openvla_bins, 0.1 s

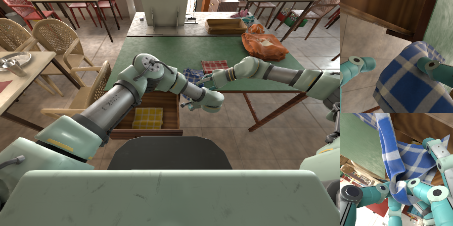R 160 -155 629, -73 13 67, -22 88 -42, 1, tips 0 -9 143, 8 4 143, -8 2 143. L 130 -87 691, -18 -17 97, -72 -65 -25, 63, tips 0 40 146, 34 -20 146, -34 -20 146. Base. Head 0 58. Camera 1389, 0 -53 -85

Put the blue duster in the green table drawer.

128 128 128 128 128 128 46 128 128 128 128 128 128 128 128 128 126 127 128 128 128 128 118 128 128 128 128 128 128 128 128 128 128 128 128 128 128
